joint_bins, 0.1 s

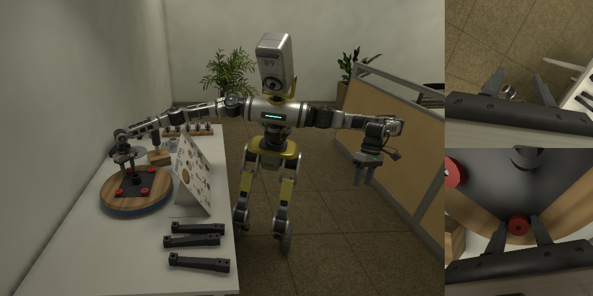R joints 61 69 -67 30 -92 80 -118, 361 -695 80, 0 0 -100, 97 -23 0, 45. L joints 109 102 -93 132 89 -90 -108, 320 390 254, 29 0 -96, 63 -75 19, 52. Torso joints 320. Base. Camera 1197 106 839, -82 -27 -51, -32 95 1

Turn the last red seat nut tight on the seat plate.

128 128 128 128 128 128 129 92 128 128 128 128 128 128 128 120 128 128 128 128
